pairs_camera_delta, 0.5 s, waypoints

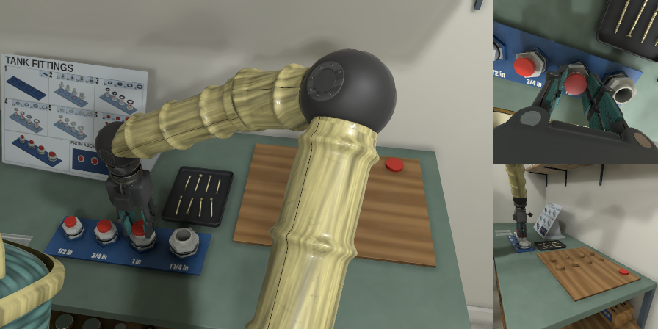R -240 132 1037, 1 74 67, 99 9 -12, 36. Base. Camera 869, -1 -74 -67

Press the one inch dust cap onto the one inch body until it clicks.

position x=+0 y=+8 z=+8 rotation rx=-0.2 ry=-0.3 rz=-0.4 grip=-9 | base forward=+1 left=+0 turn_left=+0.0
